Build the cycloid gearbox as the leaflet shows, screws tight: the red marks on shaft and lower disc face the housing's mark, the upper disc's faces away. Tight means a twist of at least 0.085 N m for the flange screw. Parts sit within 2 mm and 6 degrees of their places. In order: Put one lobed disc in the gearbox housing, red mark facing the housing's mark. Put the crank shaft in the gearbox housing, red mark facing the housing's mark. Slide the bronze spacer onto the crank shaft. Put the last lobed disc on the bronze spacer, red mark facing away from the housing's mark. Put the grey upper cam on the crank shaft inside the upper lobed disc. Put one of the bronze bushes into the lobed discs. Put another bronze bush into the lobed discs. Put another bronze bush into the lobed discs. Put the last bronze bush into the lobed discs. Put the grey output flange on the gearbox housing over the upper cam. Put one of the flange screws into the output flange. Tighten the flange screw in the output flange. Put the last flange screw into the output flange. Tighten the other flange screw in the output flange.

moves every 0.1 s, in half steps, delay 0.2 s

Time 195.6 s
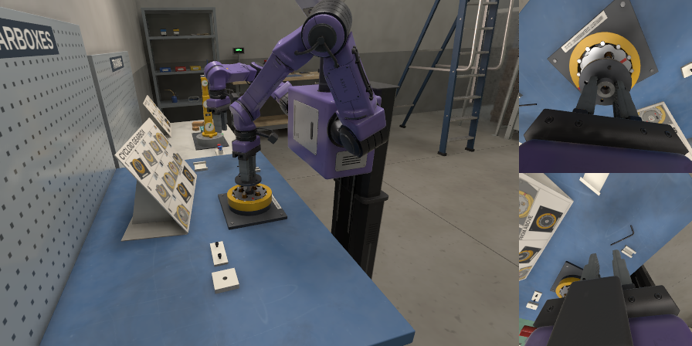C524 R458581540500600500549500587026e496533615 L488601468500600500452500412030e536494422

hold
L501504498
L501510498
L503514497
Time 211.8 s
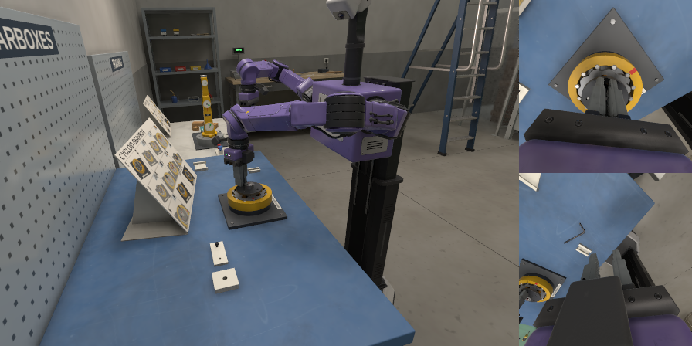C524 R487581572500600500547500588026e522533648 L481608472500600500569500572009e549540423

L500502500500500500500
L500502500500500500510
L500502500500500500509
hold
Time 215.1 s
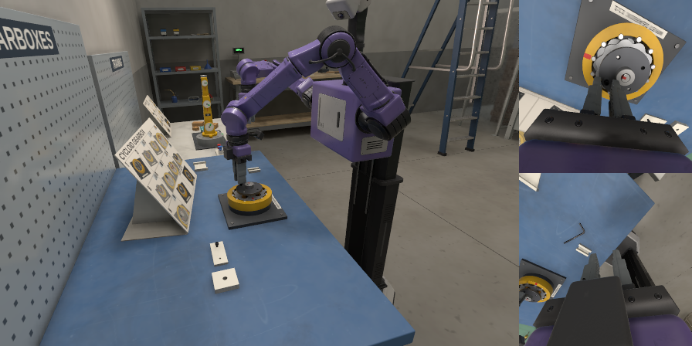C524 R487581572500600500547500588026e522533648 L481605472500600500564500424018e550503465

L500500500500366500500
L499498502502366501500e501500543
L500500500502364501500e500500518
L500504500502364501500e499502502
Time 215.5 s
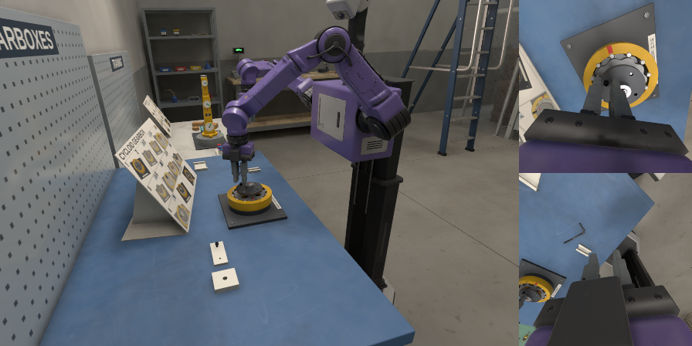C524 R487581572500600500547500588026e522533648 L481605472500600500600500496018e550503476

L501508498500372500500
L503514500500410500500
L503516500e494506510
L503514500500488500500
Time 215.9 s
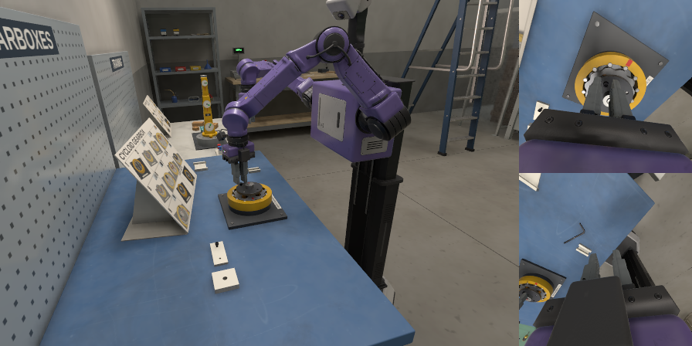C524 R487581572500600500547500588026e522533648 L481606472500600500575500567018e550503479

hold
hold
hold
hold
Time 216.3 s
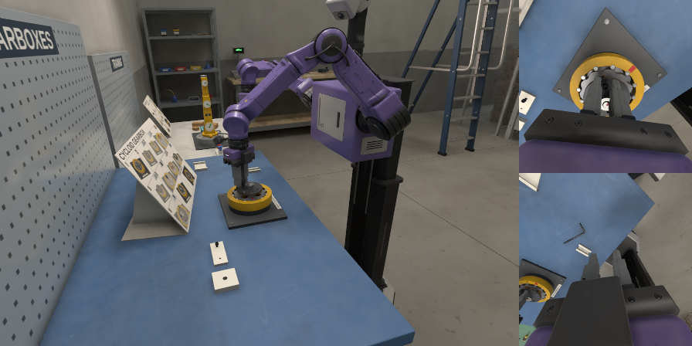C524 R487581572500600500547500588026e522533648 L481608472500600500571500571018e549504478

hold
hold
L500500500500500500483
hold
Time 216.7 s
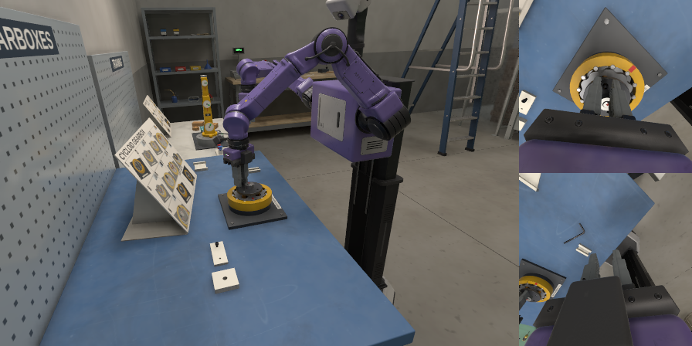C524 R487581572500600500547500588026e522533648 L481608472500600500571500570018e549504478

hold
hold
L500500500500526500500
L500500500500570500500
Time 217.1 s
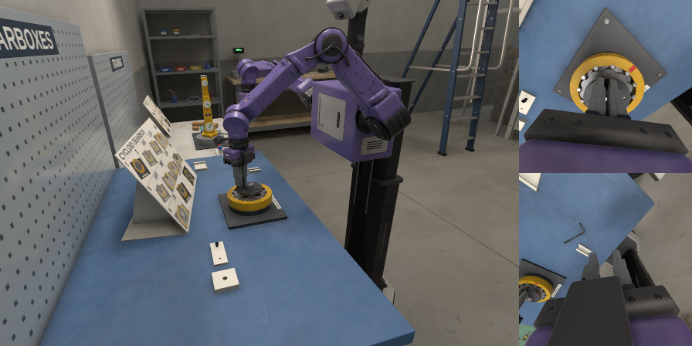C524 R487581572500600500547500588026e522533648 L481608472500600500571500570009e549504478

L501500498500610500500
L501500498500630500500
L501500498500636500500
L501500498500638500500e500508429
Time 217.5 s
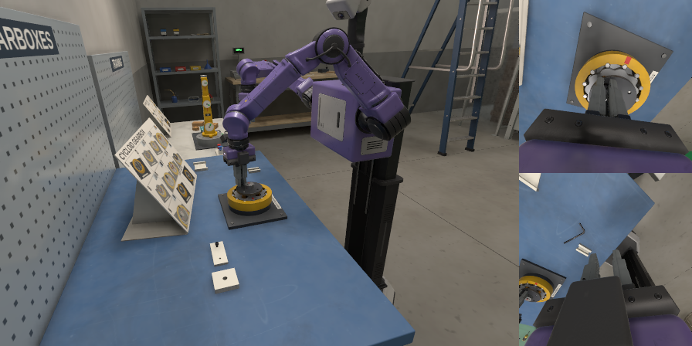C524 R487581572500600500547500588026e522533648 L481608472499600500597501524009e549504472

L501500498500636500500
L501500498500636497500
L501500498498636499500e500522432
L501500498498636499500
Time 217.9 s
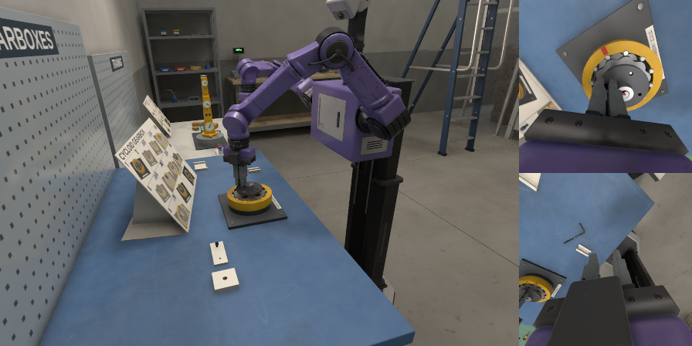C524 R487581572500600500547500588026e523533648 L481608472499600500582500443009e549505460

L501500498500634500500
L501500498501634498500
L501500498501636498500e499536436
L500500500500636500500
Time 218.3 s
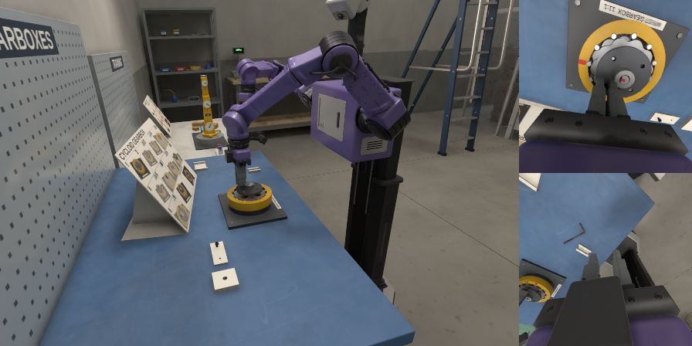C524 R487581572500600500547500588026e523534648 L481608472499600500513500401009e549510449

L500500500500636500500
L500500500500636500500e499544449
L500500500500636500500
L500500500500636500500
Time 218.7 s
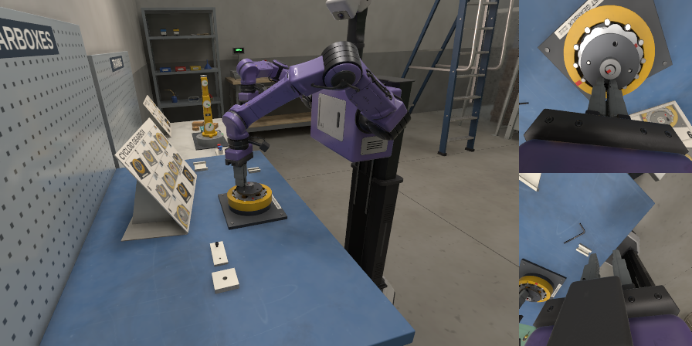C524 R487581572500600500547500588026e522533648 L481608472500600500435500424009e549516439

L500500500500636500500e499544460
L500500500500636500500
L501500498500638500500e500548463
L501500498500636500500
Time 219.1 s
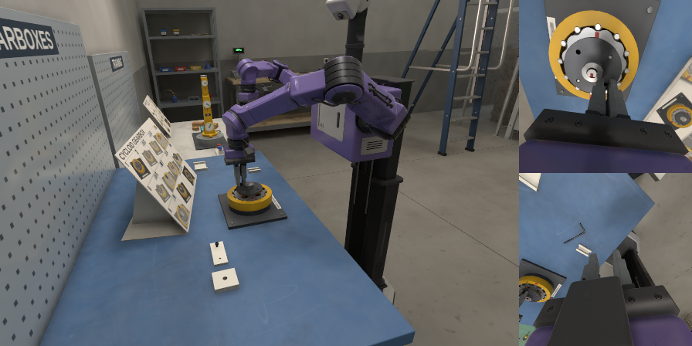C524 R487581572500600500547500588026e523533648 L481608472500600500400500497009e549524432

L501500498500636500500
L500500497500636500500e499544476
L500500497500636500500
L500500497500636500500
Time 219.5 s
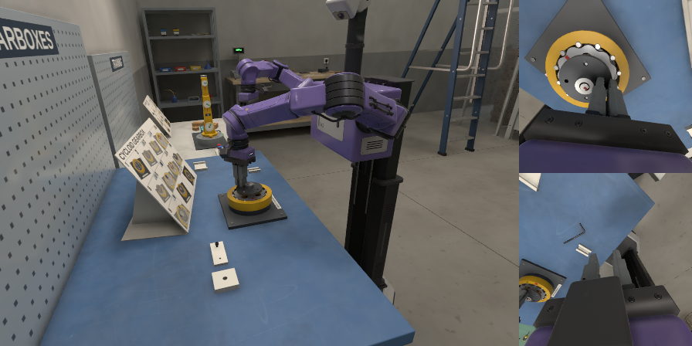C524 R487581572500600500547500588026e523533648 L481608472500600500431500573009e549532427

L500500497499636502500e499542483
L500500497499638502500
L500500497500636500500
L501500498500636500500e499540489
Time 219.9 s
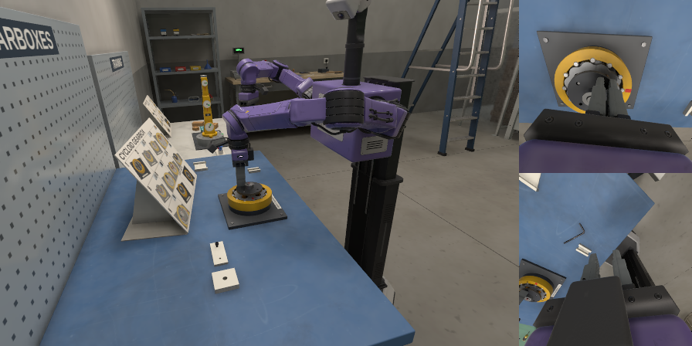C524 R487581572500600500547500588026e523533648 L481608472500600500508500600009e549540423

L501500498500610500500
L501500498500568500500
hold
hold
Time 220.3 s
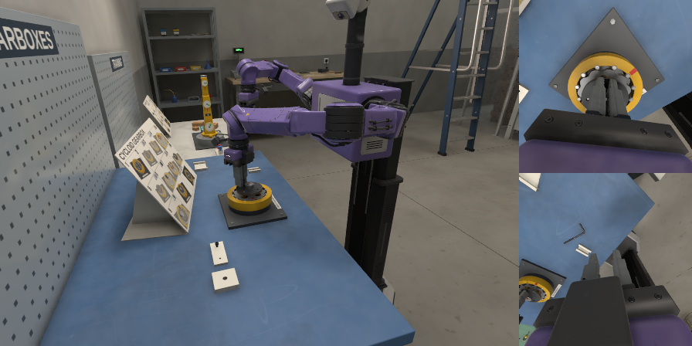C524 R487581572500600500547500588026e522533648 L481608472500600500569500572009e549545422

hold
L500500500500498500510
L501500498500498500509
L500500500
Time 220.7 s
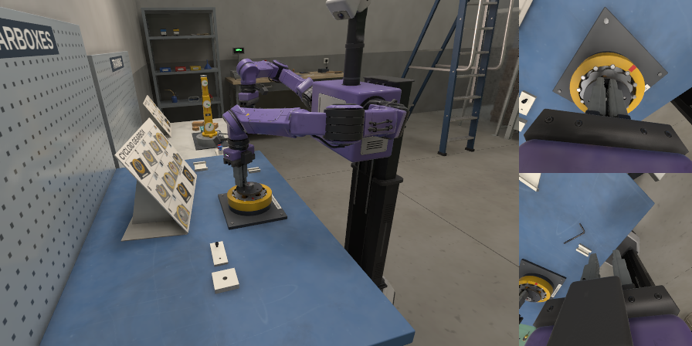C524 R487581572500600500547500588026e522533648 L481608472500600500571500570019e549545422

hold
L500498503
L502492501
L502484501500492500500
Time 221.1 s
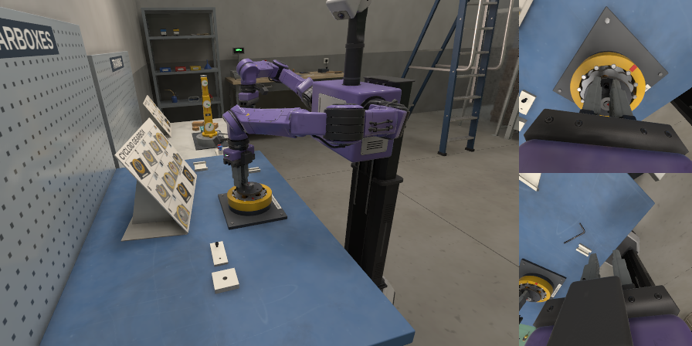C524 R487581572500600500547500588026e522533648 L481608472500600500571500570019e549545422

L499482502500454500500
L497484503500410500500
L496490502500376500500e500462513
L499496502500366500500e500466513
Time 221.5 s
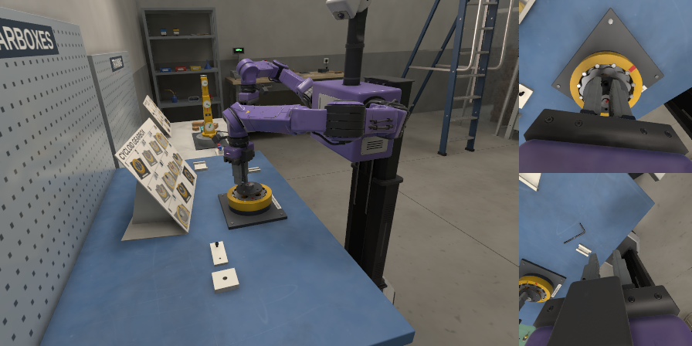C524 R487581572500600500547500588026e522533648 L481606472500600500553500585018e549542423

L500498500500364500500
L500500500500364500500
L500498500502362501500e503456518
L500500500500362500500
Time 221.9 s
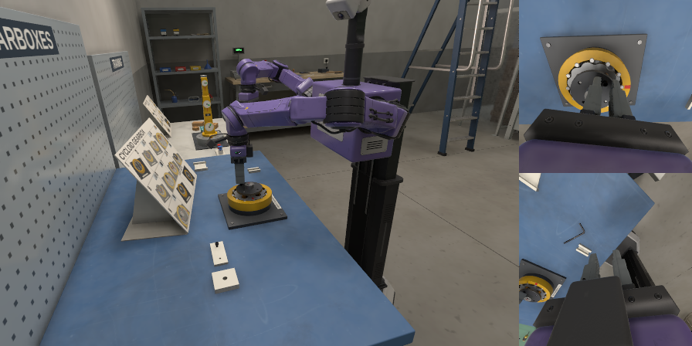C524 R487581572500600500547500588026e522533648 L481605472500600500473500596018e549535425

L500498500500364500500e503460521
L500500500500364500500
L500498500500364500500
L501500498500364500500e502458528
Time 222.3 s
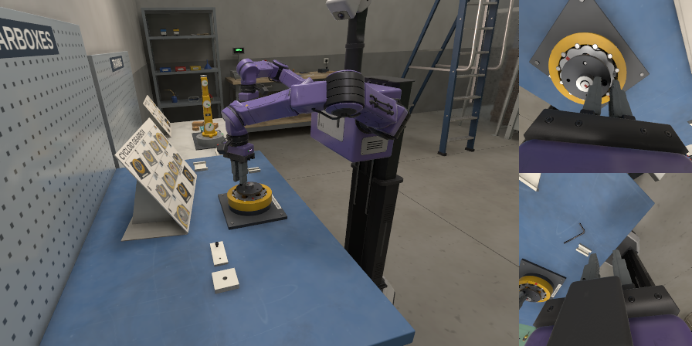C524 R487581572500600500547500588026e522533648 L481605472500600500410500544018e549527429

L500498500500364500500
L502500501502364501500
L500498500502364501500e503458539
L500500500500364500500
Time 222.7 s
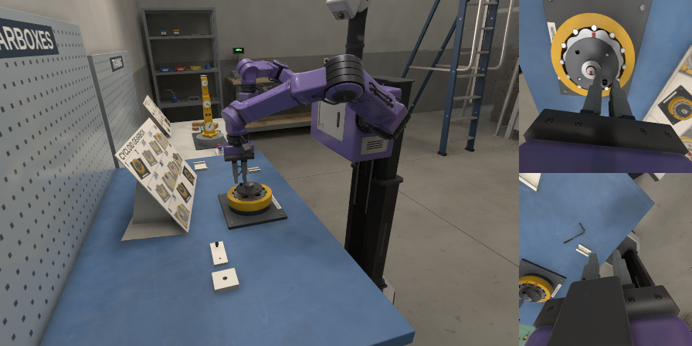C524 R487581572500600500547500588026e522533648 L481605472500600500407500462018e550519435

L500498500500364500500
L500498500500364500500e501462551
L500498500500364500500
L500500500503364500500
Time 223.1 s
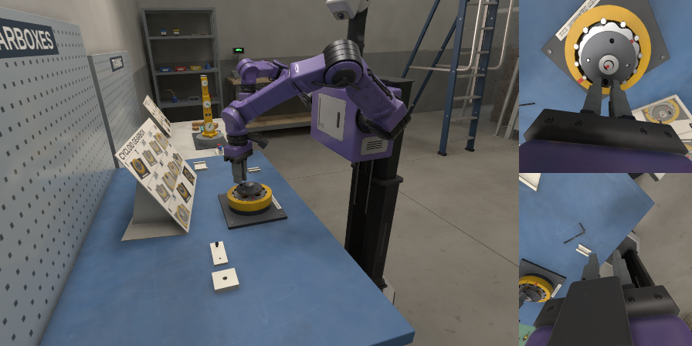C524 R487581572500600500547500588026e522533648 L481605472500600499466499406018e550512444

L500500500502364501500
L500500500500364500500e501472561
L502500501500366500500
L500500500500366500500
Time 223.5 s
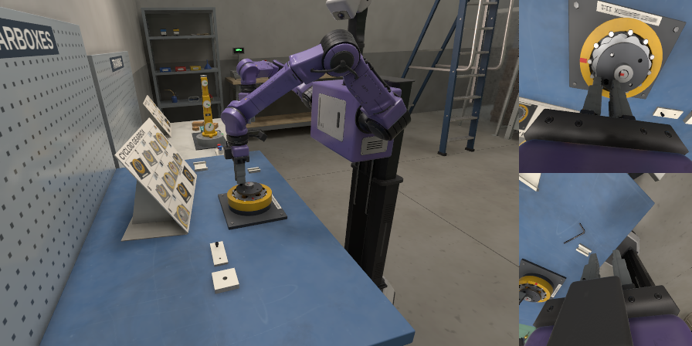C524 R487581572500600500547500588026e522533648 L481605472500600500547500412018e550506454

L501500498500364500500
L500498500500364500500
L500498500502364501500e501492561
L500500500502364501500
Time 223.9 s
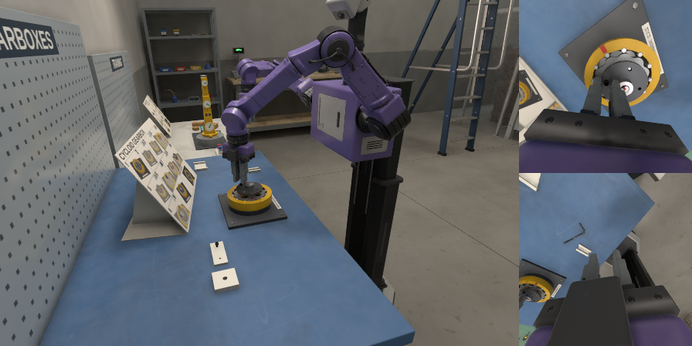C524 R487581572500600500547500588026e522533648 L481605472500600500597500476018e550503466

L501504498500364500500
L500508500500372500500
L500514500500412500500
L503520500500456500500
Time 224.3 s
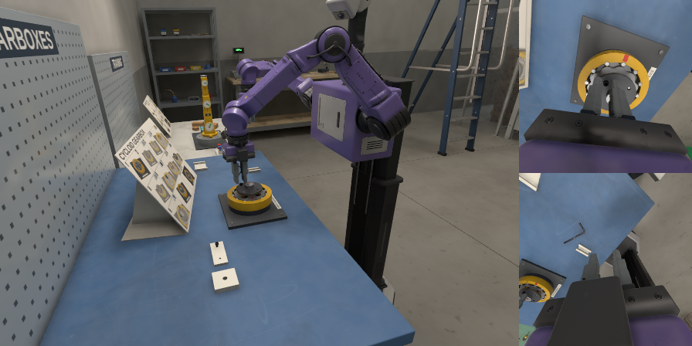C524 R487581572500600500547500588026e522533648 L481606472500600500583500555018e550503477

L504516498
hold
hold
hold
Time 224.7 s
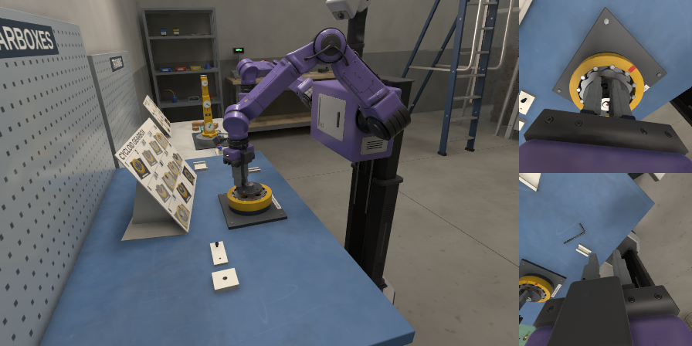C524 R487581572500600500547500588026e522533648 L481608472500600500571500571018e549504480

hold
L500500500500500500483
hold
hold
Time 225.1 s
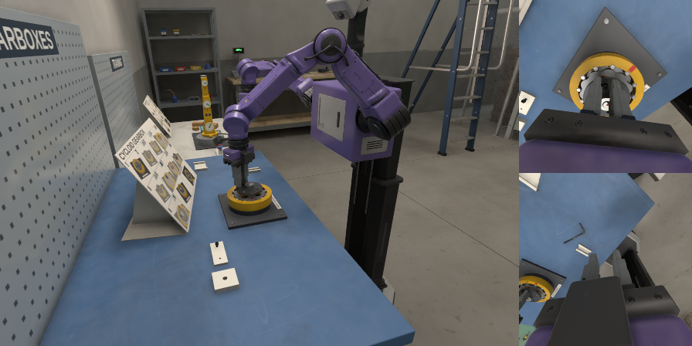C524 R487581572500600500547500588026e522533648 L481608472500600500571500570009e549504480

hold
L500500500500526500500
L501500498500570500500e503496463
L501500498500610500500
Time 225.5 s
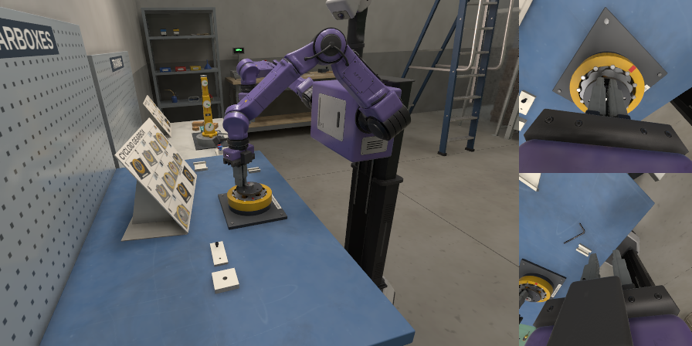C524 R487581572500600500547500588026e522533648 L481608472500600500573500568009e549504480

L501500498500630500500
L501500498500636500500
L501500498500636500500
L501500498500636500500e501510428
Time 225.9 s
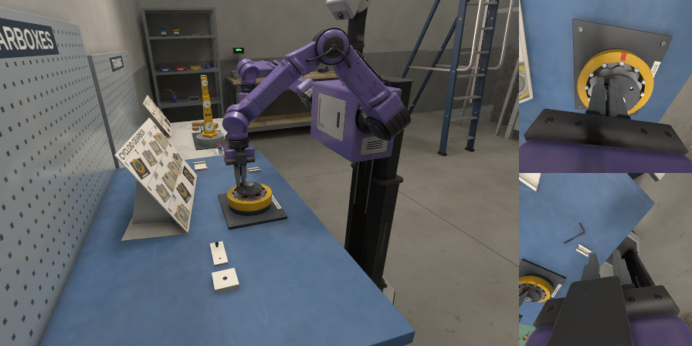C524 R487581572500600500547500588026e523533648 L481608472500600499600500503009e549504470

L501500498500636500500
L501500498501636498500
L501500498501636498500
L501500498500636500500
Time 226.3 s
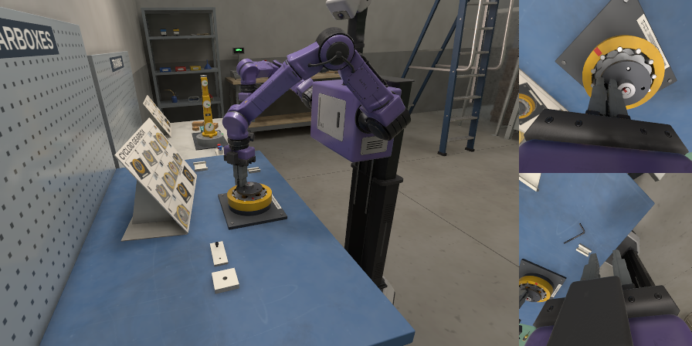C524 R487581572500600500547500588026e523533648 L481608472499600500569500427009e549506458

L501500498500636500500e500532435
L501500498500638500500
L501500498498636499500
L500500500500636500500e498540443
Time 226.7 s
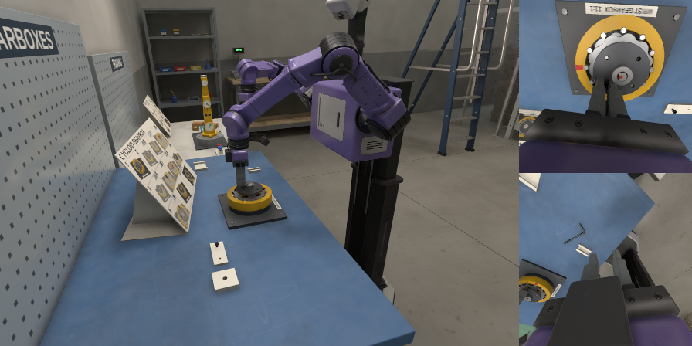C524 R487581572500600500547500588026e523534648 L481608472500600500492500400008e549511447

L500500500500636500500
L500500500500636500500
L500500500500634500500e499544455
L500500500500634500500
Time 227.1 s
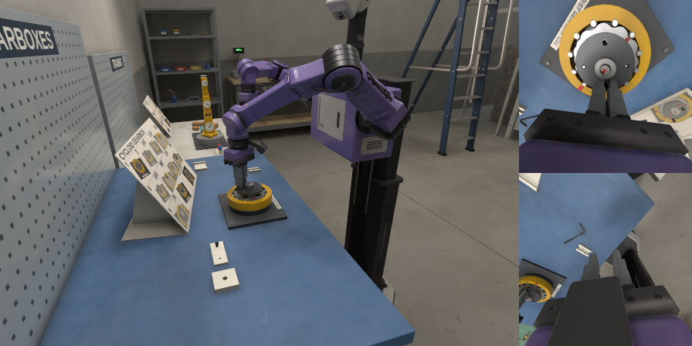C524 R487581572500600500547500588026e522533648 L481608472500600500420500439009e549518437

L500500500500636500500
L501500498500638500500e500546466
L501500498500638500500
L501500498500636500500
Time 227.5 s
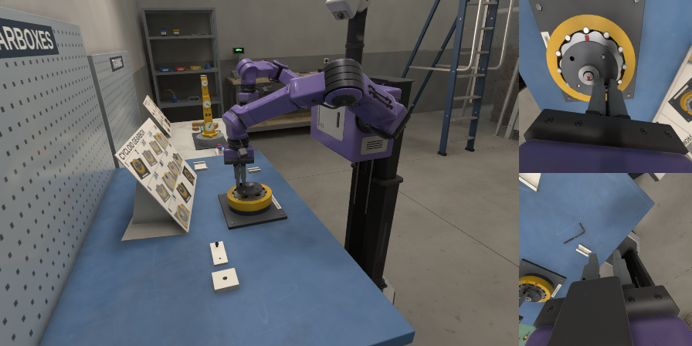C524 R487581572500600500547500588026e522533648 L481609472500600500402500518009e549525431

L501500498500636500500e499544473
L501500498500636500500
L501500498500636500500
L501500498500636500500e500542482
